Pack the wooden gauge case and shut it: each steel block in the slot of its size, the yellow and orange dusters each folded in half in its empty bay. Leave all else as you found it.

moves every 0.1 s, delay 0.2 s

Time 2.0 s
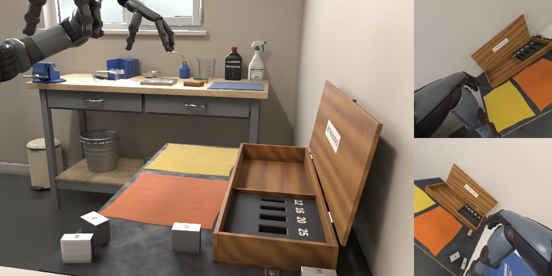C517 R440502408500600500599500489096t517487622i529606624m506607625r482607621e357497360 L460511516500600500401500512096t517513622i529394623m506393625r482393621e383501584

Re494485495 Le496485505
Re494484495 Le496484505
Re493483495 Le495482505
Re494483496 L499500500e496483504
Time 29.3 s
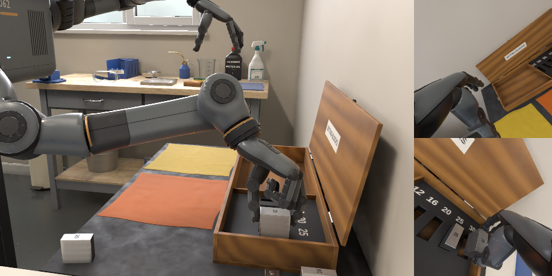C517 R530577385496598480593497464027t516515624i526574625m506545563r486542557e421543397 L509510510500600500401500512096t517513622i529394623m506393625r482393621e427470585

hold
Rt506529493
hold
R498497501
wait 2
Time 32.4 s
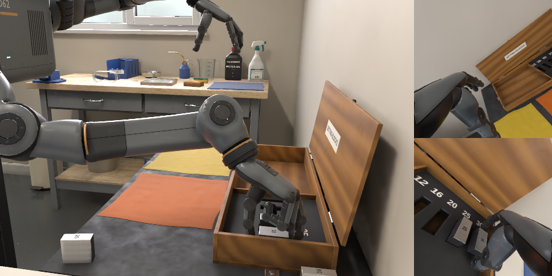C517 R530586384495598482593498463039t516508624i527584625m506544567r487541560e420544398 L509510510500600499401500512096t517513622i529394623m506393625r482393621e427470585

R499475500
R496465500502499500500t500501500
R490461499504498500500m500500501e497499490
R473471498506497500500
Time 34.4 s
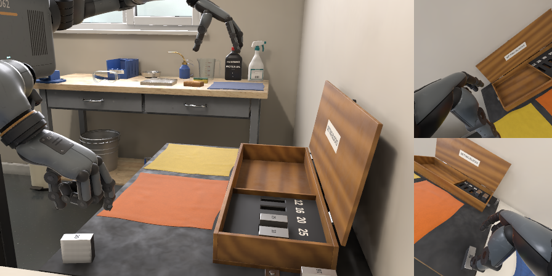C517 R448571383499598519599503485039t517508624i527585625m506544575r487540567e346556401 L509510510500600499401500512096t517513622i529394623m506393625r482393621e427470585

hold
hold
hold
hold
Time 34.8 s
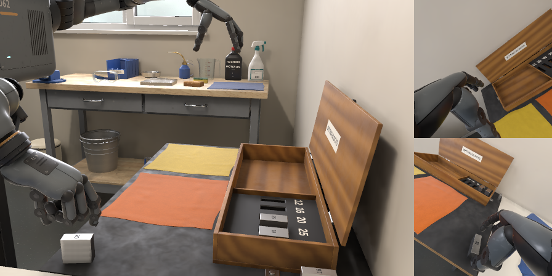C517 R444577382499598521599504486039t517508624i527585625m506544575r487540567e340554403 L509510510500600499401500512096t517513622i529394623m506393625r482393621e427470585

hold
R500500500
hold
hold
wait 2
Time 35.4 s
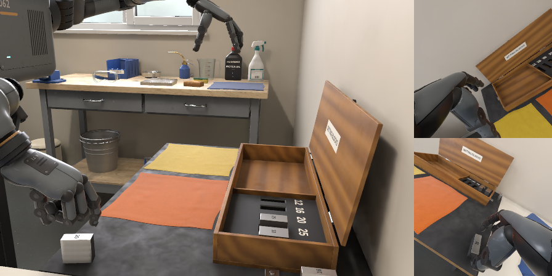C517 R444577382499598521599504486039t517508624i527585625m506544575r487540567e340554402 L509510510500600499401500512096t517513622i529394623m506393625r482393621e427470585

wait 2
R503508499500499500500
R506516498
R505519498
R503517498
R500516499
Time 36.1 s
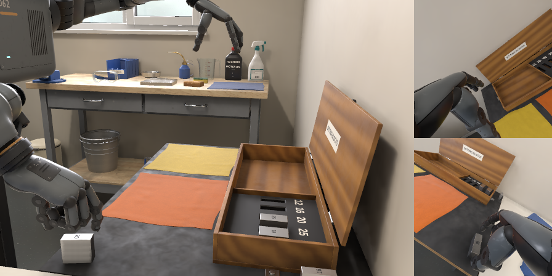C517 R445580382498598521599504487039t517508624i527585625m506544575r487540567e341554402 L509510510500600499401500512096t517513622i529394623m506393625r482393621e427470585

R499514500
R500508500500500500500
R500503500
hold
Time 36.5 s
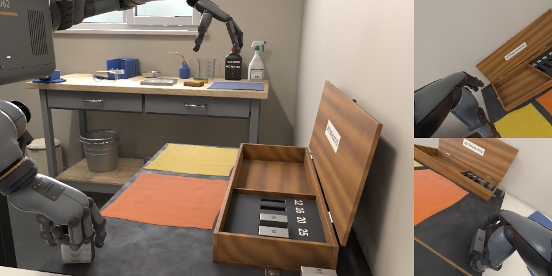C517 R446587381498598521599504487039t517508624i527585625m506544575r487540567e341554403 L509510510500600499401500512096t517513622i529394623m506393625r482393621e427470585

hold
Rt500501500i500499500
Rt500507500i499493500
Rt500510500i499489500
Rt500510500i499489500
Rt500509500i500501500
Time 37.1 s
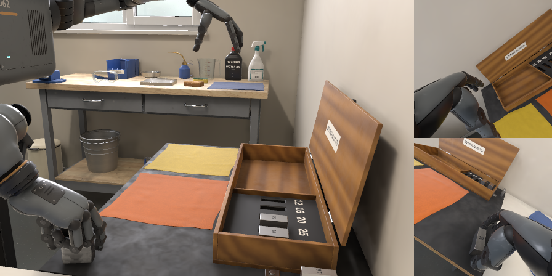C517 R446588381498598521599505487037t517510624i527583625m506544575r487540567e341554403 L509510510500600499401500512096t517513622i529394623m506393625r482393621e427470585

Rt501500500i500494499
Rt501511498i499484496m500500497r500500498
Rt502520496i498473493r500500497
R500498500t502525494i498472492m500500497
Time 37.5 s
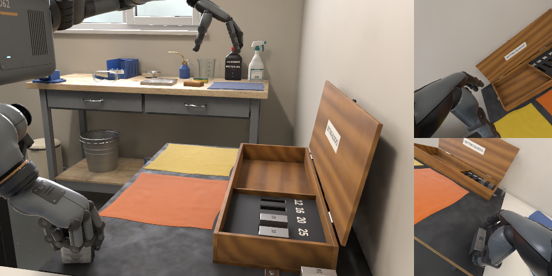C517 R446588381498598521599505487028t516517624i526579626m506544575r487540567e341554403 L509510510500600499401500512096t517513622i529394623m506393625r482393621e427470585

R500487500t503527494i498471492m500500497r500500497
R500473500t504528493m500500497r500500497
R501460500m500500497
R505455501m500500497r500500497
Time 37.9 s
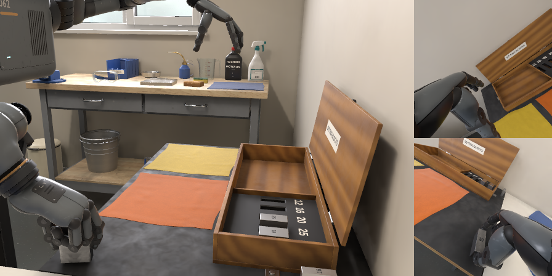C517 R446586381498598521599505487026t514516623i526575625m506544571r487540563e341554403 L509510510500600499401500512096t517513622i529394623m506393625r482393621e427470585

R521461507500501500500
R538474512500503500500t507527494m500500497r500501497
R549487515501504500500
R552495516500504500500m500500497r500501498
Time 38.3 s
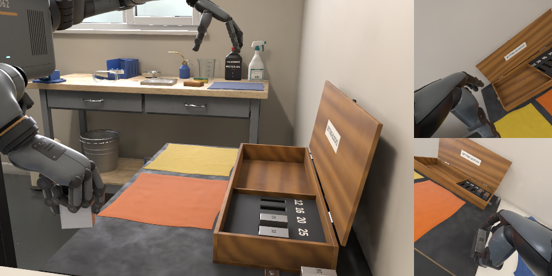C517 R449570382499598521599504486026t514517623i526575625m506544567r487540560e347555397 L509510510500600499401500512096t517513622i529394623m506393625r482393621e427470585

R553498517500504500500e552506498
R553498518500504500500
R553498518500504499500m500501499r500501499
R553498517500504499500
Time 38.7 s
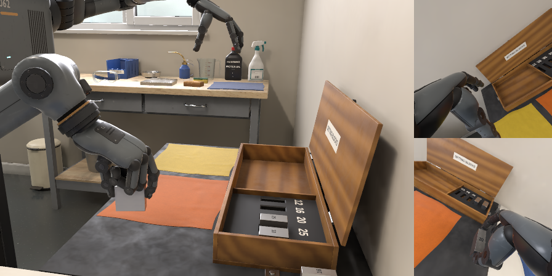C517 R468567388499598521598505481027t515516623i526575625m506544565r487542558e369559393 L509510510500600500401500512096t517513622i529394623m506393625r482393621e427470585

R553498517500504499500
R553498517500504499500
R552499517500504499500
R552499518500505499500
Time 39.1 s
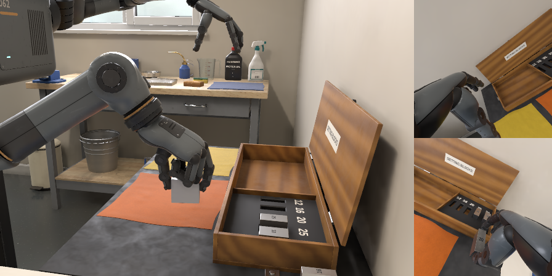C517 R494567396500598521596505474027t515516623i526575625m506545563r486543556e391557394 L509510510500600500401500512096t517513622i529394623m506393625r482393621e427470585

R553498518500505499500
R552500517499504499500
R545507515499503499500e533480502
R535516512500503499500e523484499
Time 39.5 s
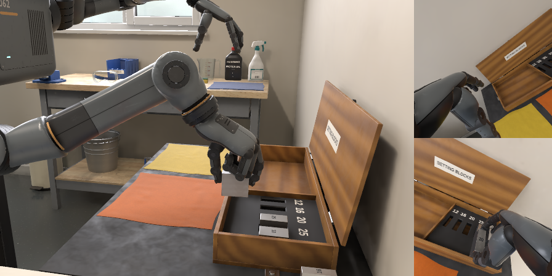C517 R517567403501598521595506468027t515516623i526575625m506545563r486543556e410551398 L509510510500600500401500512096t517513622i529394623m506393625r482393621e427470585

R520522506e511492501
R508522502
R501514501
hold
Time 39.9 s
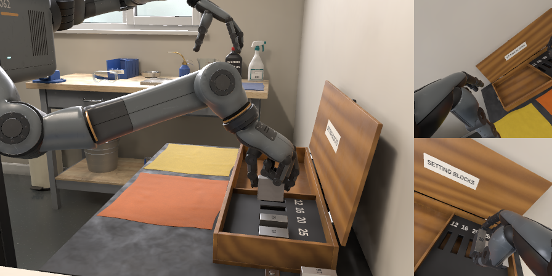C517 R533573408502598521593506464027t515516623i526575625m506545563r486543556e422544399 L509511510500600499401500512096t517513622i529394623m506393625r482393621e427470585

hold
R500499500500500499500t507528494
hold
hold
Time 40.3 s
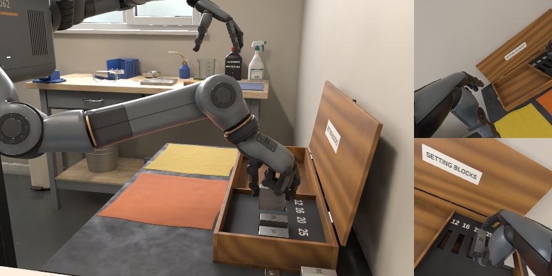C517 R533577408503598521593505464027t515516623i526575625m506545563r486543556e421544400 L509510510500600499401500512096t517513622i529394623m506393625r482393621e427470585

hold
R500503500501501500500
R502507499
R502509499502501500500
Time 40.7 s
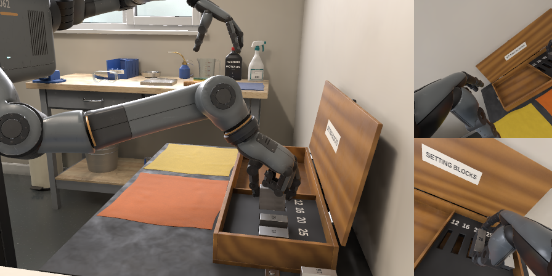C517 R534577408503598521593504464027t517516624i526575625m506545563r486543556e421545400 L509510510500600499401500512096t517513622i529394623m506393625r482393621e427470585

R502509500502501500500
R501511500
R500511500
R499511500
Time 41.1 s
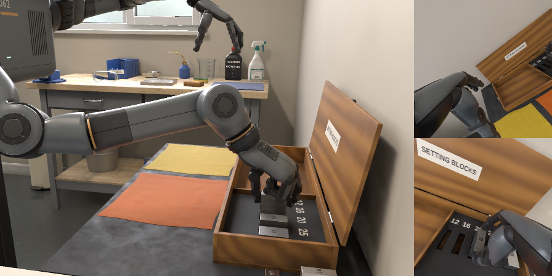C517 R534581408503597523593506463027t517516624i526575625m506545563r486543556e421545400 L509510510500600499401500512096t517513622i529394623m506393625r482393621e427470585

R499511500
hold
R499501500
hold
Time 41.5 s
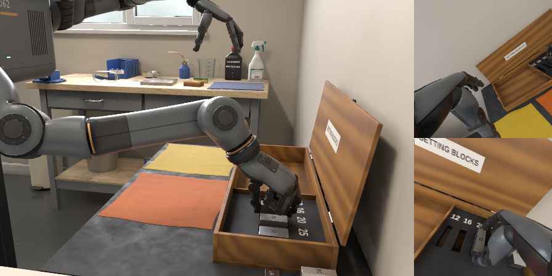C517 R535586408503597523593506463027t517516624i526575625m506545563r486543556e421545401 L509510510500600499401500512096t517513622i529394623m506393625r482393621e427470585

hold
R500500501t502515498i498486497
Rt500499500i500499500
Ri500501500
Rt501499500i500502500
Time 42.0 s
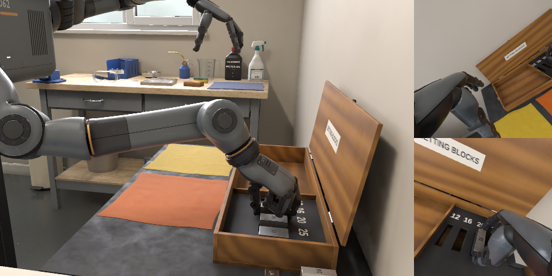C517 R535587408504597523593505463028t516516624i526575625m506545563r486543556e421545401 L509510510500600499401500512096t517513622i529394623m506393625r482393621e427470585

Rt501498500i500502500
Rt501498500i500502500
Rt501492500i501508500m500499504r500499504
Rt500494500i501509500m500500506r500498506
Rt500496500i501509500m500500506r500498508
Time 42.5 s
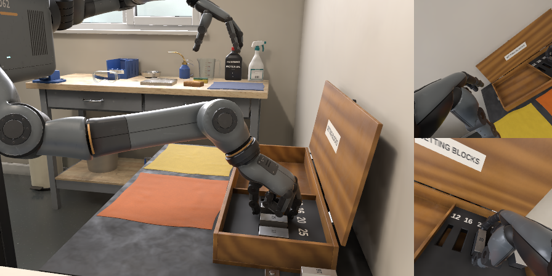C517 R535587408504597523593506463032t517513624i526578625m506545563r486543556e421545401 L509510510500600499401500512096t517513622i529394623m506393625r482393621e427470585

Rm500500506
R500494499t500501500i500502500m500500505r500500504
R500484499i500500499m500500504
R500473499499500500500i500497500m500500503
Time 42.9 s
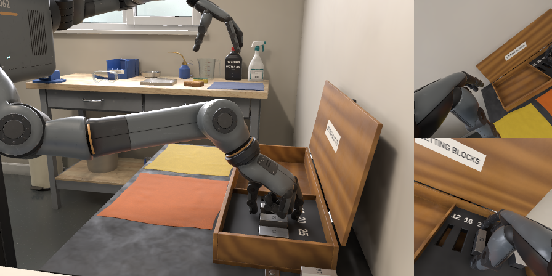C517 R535587408504597523593506463042t517507624i527588625m506544570r487540564e421545401 L509510510500600499401500512096t517513622i529394623m506393625r482393621e427470585

R499465500498500500500i500497500r500500501
R496466491496500501500
R490474474495500501500i500498500
R488483460495500501500i500499500
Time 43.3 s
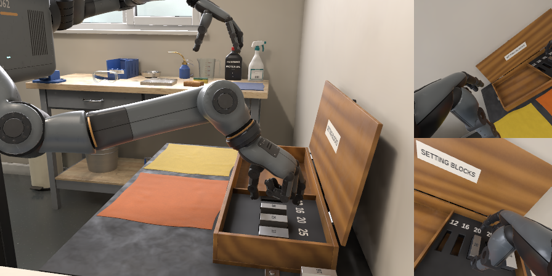C517 R534576408504598522593505462040t517508624i527586625m506544575r487541566e422544400 L509510510500600499401500512096t517513622i529394623m506393625r482393621e427470585

R489492453495500501500
R495497451494499501500
R502499450494499502500
R511500452494500501500
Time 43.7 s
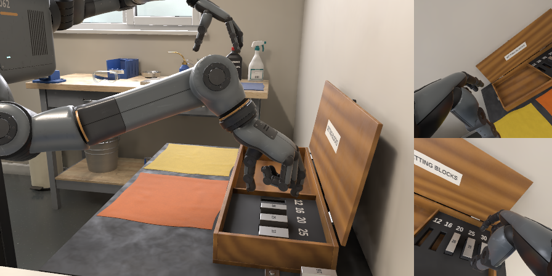C517 R530568393503599514592503462040t517508624i527585625m506544575r487540567e420543393 L509510510500600499401500512096t517513622i529394623m506393625r482393621e427470585

R518500454495500501500
R521505457495500501500
R521512461495500500500
R515519471496500500500
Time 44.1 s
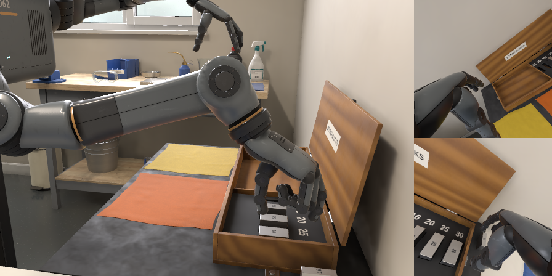C517 R534569372500600506593502463039t517508624i527585625m506544575r487540567e424537387 L509510510500600499401500512096t517513622i529394623m506393625r482393621e427470585

R508521485
R503517495
R501509500499500499500
R500502501
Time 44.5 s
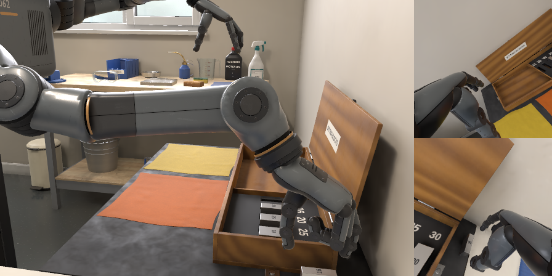C517 R540575359499600501593501463039t517508624i527585625m506544575r487540567e431529386 L509510510500600499401500512096t517513622i529394623m506393625r482393621e427470585

hold
hold
hold
R502508503500499500500
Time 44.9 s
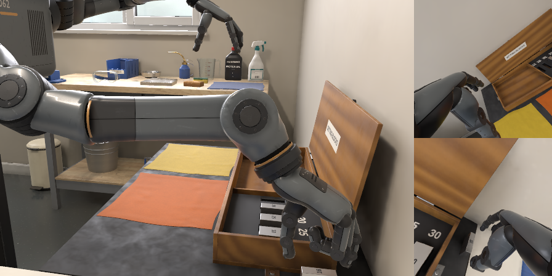C517 R540578359500600500593500463039t517508624i527585625m506544575r487540567e431529387 L509510510500600499401500512096t517513622i529394623m506393625r482393621e427470585

R503515505500498500500
R503517504500498500500
R502516502
R500515501
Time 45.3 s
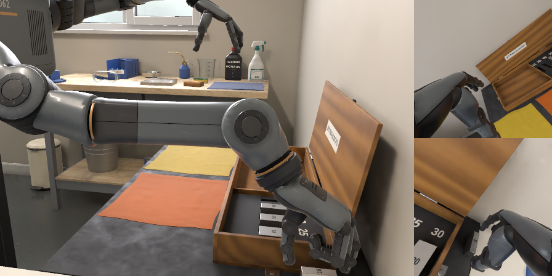C517 R541582360500600500594501465039t517508624i527585625m506544575r487540567e432529388 L509510510500600499401500512096t517513622i529394623m506393625r482393621e427470585

R499514501
R500508500
hold
hold
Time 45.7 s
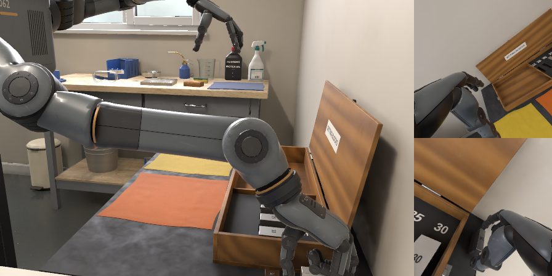C517 R541588360499600500594501465039t517508624i527585625m506544575r487540567e433528390 L509510510500600499401500512096t517513622i529394623m506393625r482393621e427470585

hold
Rt500503500i500494500
Rt500509500i499489500
Rt500509500i499488500
Rt500509500i500501500
Rt500496500i500499500
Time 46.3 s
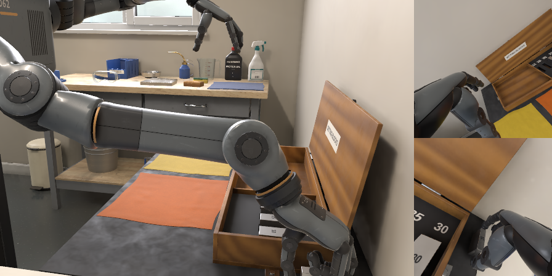C517 R542588360500600500594500465035t517511624i527581625m506544575r487540567e433528390 L509510510500600499401500512096t517513622i529394623m506393625r482393621e427470585

Rt501506499i499489498m500500498r500500499
Rt501517497i498478495m500500497r500500497
Rt502526494i498472492
Ri498475493m500500497r500500497
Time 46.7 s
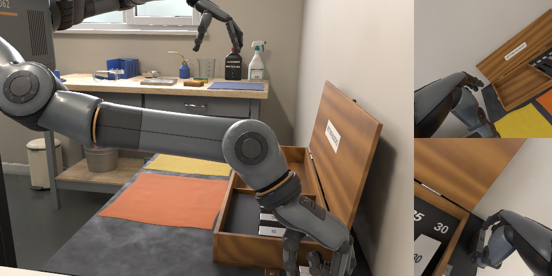C517 R542588360500600500594500465030t517514624i526577625m506544575r487540567e433528390 L509510510500600499401500512096t517513622i529394623m506393625r482393621e427470585

Rt503528494i498472492m500500497r500500497
R500493500m500500497r500500497
R499482500t505527494m500500497r500500497
R495471501m500500497r500500497
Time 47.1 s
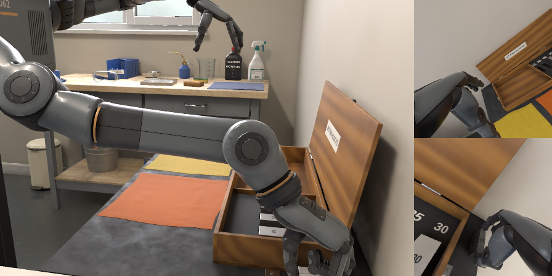C517 R542588360500600500594501465027t515516623i526575624m506544571r487541563e433528390 L509510510500600499401500512096t517513622i529394623m506393625r482393621e427470585

R486465503
R478463510t506528494m500500497r500501497e476517484
R476464519
R482473532
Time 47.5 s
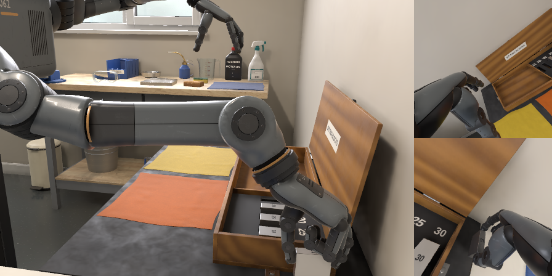C517 R539578361500600500594500465027t514516623i526574625m506544567r487541559e429532387 L509511510500600499401500512096t517513622i529394623m506393625r482393621e427470585

R493485543m500501498r500501499
R501494552
R505498554
R505499553
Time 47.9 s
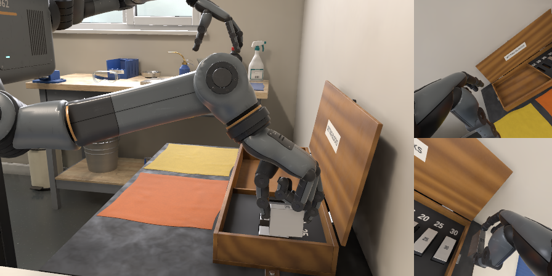C517 R532567373500600500594500465027t515515624i526574625m506544565r487542557e422538386 L509510510500600500401500512096t517513622i529394623m506393625r482393621e427470585

R504498552
R504498553500501500500
R504498552t507528494r500501500
R504504547
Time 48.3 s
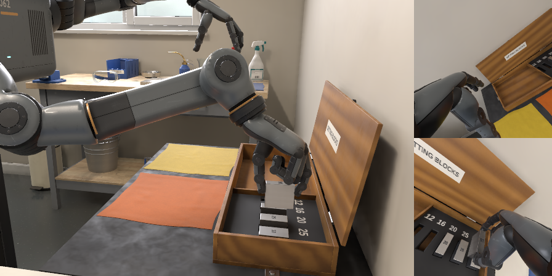C517 R534567396500600500594500465028t515515624i526574625m506545564r486542556e424540395 L509510510500600500401500512096t517513622i529394623m506393625r482393621e427470585

R503513538e505498509
R502520524e502498500
R500522509501500500500e499501499
R499517503
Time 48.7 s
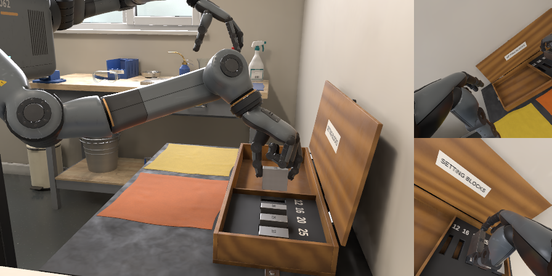C517 R536568414500600500593500464028t516515624i526574625m506545564r486543556e428539403 L509510510500600499401500512096t517513622i529394623m506393625r482393621e427470585

R499508501
hold
hold
hold
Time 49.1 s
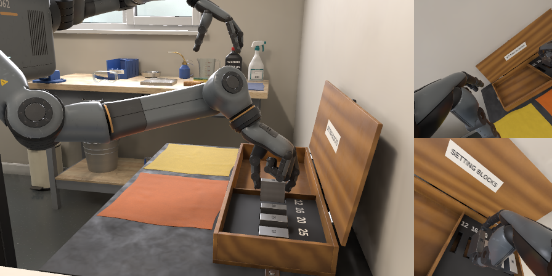C517 R536577419499600501593501464028t517515624i526574625m506545564r486543556e427540403 L509510510500600500401500512096t517513622i529394623m506393625r482393621e427470585

hold
hold
R501503500
R502507499501500500500
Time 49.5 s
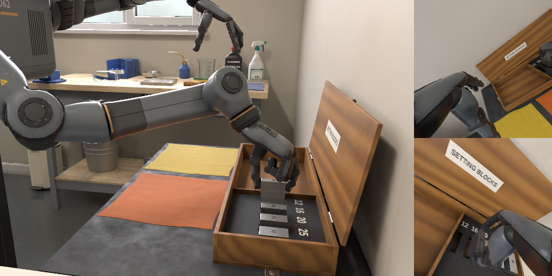C517 R536577419500600501593501464028t517515624i526574625m506545564r486543556e427540403 L509510510500600499401500512096t517513622i529394623m506393625r482393621e427470585

R501508500
R500509499
R500510500
R500510499e501498496
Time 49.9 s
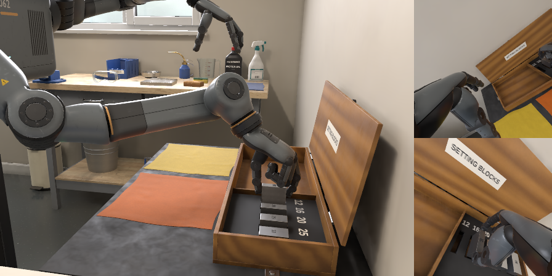C517 R537580419499600501593501464028t517515624i526574625m506545564r486543556e427540403 L509510510500600499401500512096t517513622i529394623m506393625r482393621e427470585

R499510500e501498493
R499509499e502499495
R499506500e501500498
hold
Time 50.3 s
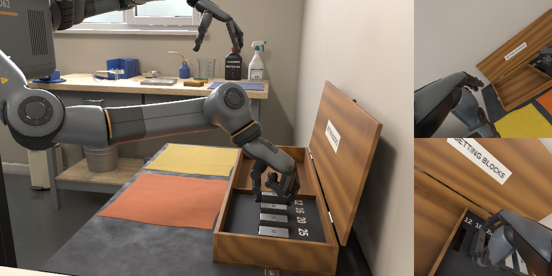C517 R537585419499600501593501464028t517515624i526575625m506545564r486543556e427540402 L509510510500600499401500512096t517513622i529394623m506393625r482393621e427470585

hold
Rt503522496i498479495 Lt500498501i500502501m500503500r500503500
Rt501507499i499493499 Lt500492502i499508501m500508500r501508500
Rt500499500i500501500 Lt500489501i499511501m500512500r501512500
Rt500499500i500501500 Lt500489501i499512500m500512500r501512500
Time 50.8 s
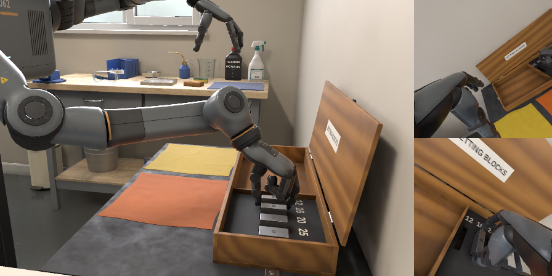C517 R537586418499600501593501464028t517515624i526575625m506545564r486543556e427540402 L509510510500600499401500512096t517512622i529395624m506395625r482395621e427470585

R500500500500500501500t500498500i500501500 Lt500488500i499511500m500512500r501512500
Rt500498500i500501500 Lt500488500i499512500m500512500r501512500
Rt500496500i500504500m500500502r500499502 Lt500499500i500501500m500501500r501506500
Rt501498500i501505500m500499505r500499505 Lt500492500i500505500m500502500r501506500
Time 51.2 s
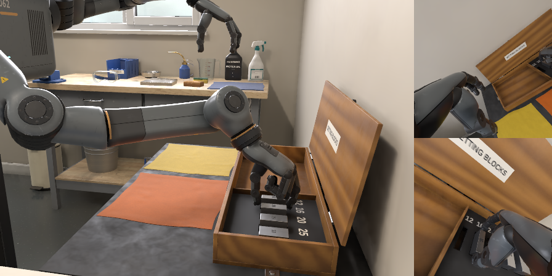C517 R537586418499600501593502464032t516513624i526577625m506545564r486543556e427539402 L509510510500600499401500512070t517497624i527411625m506410625r484410621e427470585

Ri500503500m500498507r500499505 Lt500499500i500502500m500502500r500502500
Rt500501500m500499508r500499505 Lt500497500i500505500m500505500r500502500
Rt500501500r500499505 Li500501500m500501500r500501500
Rm500501504r500499504 Lt500490500i500506500m500502500
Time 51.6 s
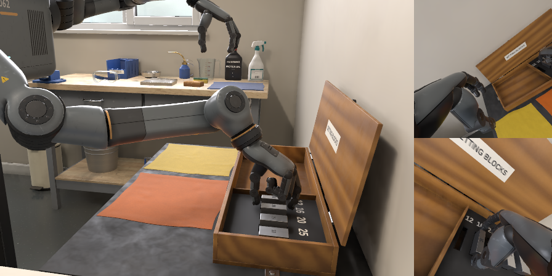C517 R537586418499600501593502464035t517510624i527581625m506543569r487542561e427539402 L509510510500600499401500512059t517491624i527416625m506414625r484417621e427470585

Rr500499503 Lt500499500i500501500m500502500
Rm500500501 Lt500497500i500503500
Lt500502500i500498500
hold
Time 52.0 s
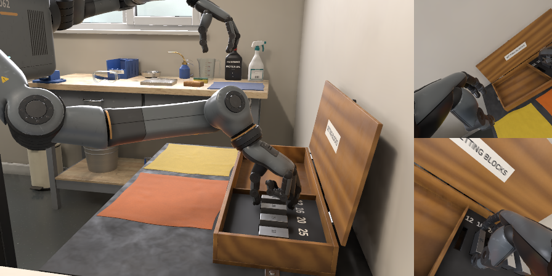C517 R537586418499600501593502464035t517511624i527581625m506544574r487541566e427539402 L509510510500600499401500512052t517487624i527420625m506417625r484418621e427470585

R500497500
R500487500
R499475500
R498465503
R495462508500498500500
